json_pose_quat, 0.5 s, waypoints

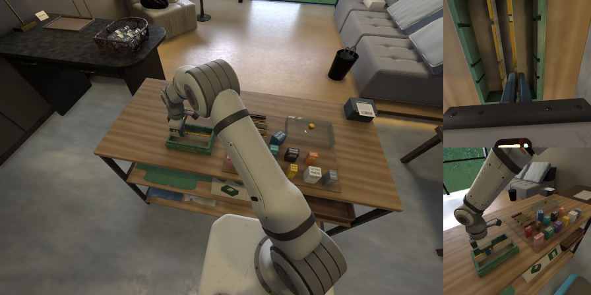R 520 454 73, 0 0 -100, -100 1 0, 3. Base. Camera -6 163 770, 56 11 -82, 19 -98 0
{"arm": {"position": [0.520, 0.454, 0.073], "rotation": [0.000, 0.703, -0.711, -0.001], "gripper": 0.003}, "base": [0.000, 0.000, 0.000]}

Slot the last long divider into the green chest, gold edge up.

{"arm": {"position": [0.519, 0.454, 0.061], "gripper": 0.000}}
